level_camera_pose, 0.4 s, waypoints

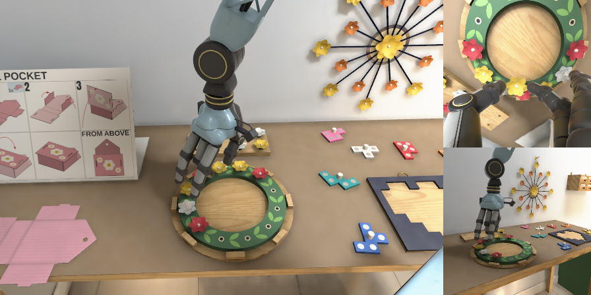R -13 502 535, -3 100 -1, -72 -3 -69, 39, tips 0 -33 176, 30 101 174, 0 29 178, -30 98 175. Camera 593, -1 64 77, 100 1 0
R497625384497600499428497431039t500500500i500500500m500500500r500500500

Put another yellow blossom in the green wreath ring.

R497625359498600498428497430024t500505499i500499501m500492498
